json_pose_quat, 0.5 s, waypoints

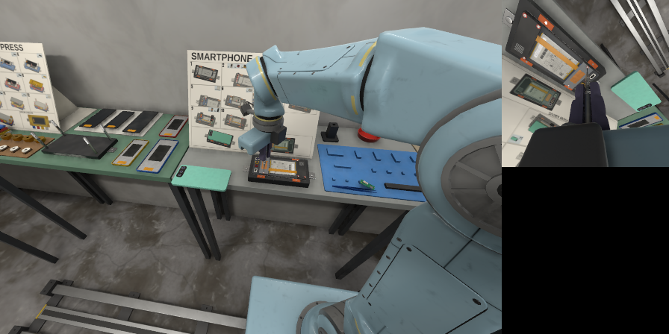R 387 208 99, 0 -1 -100, -82 58 0, 7. Base. Head 8 46. Camera 19 196 427, 69 10 -72, 14 -99 0
{"arm": {"position": [0.387, 0.208, 0.099], "rotation": [0.001, 0.459, -0.888, 0.003], "gripper": 0.007}, "base": [0.000, 0.000, 0.000], "head": [0.141, 0.802]}

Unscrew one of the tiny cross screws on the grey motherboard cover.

{"arm": {"position": [0.389, 0.213, 0.093], "rotation": [0.004, 0.761, -0.649, 0.006], "gripper": 0.000}, "base": [0.000, -0.001, 0.000]}
